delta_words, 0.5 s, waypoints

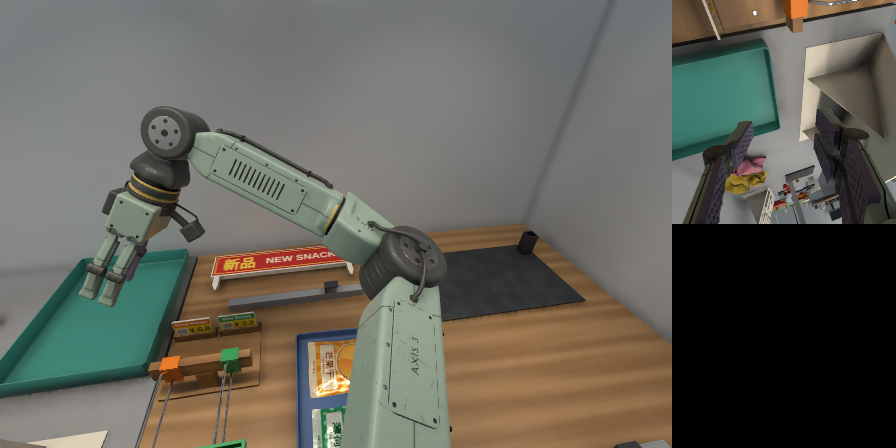R -338 333 351, -49 82 -31, 10 -30 -95, 60. Base. Head 9 33. Camera 1348, 0 55 84, 100 0 0

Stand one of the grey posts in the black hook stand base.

R right 161 down 69 away 95 tipaway 10 ccw 3 tipright 5 B500500500 E501500
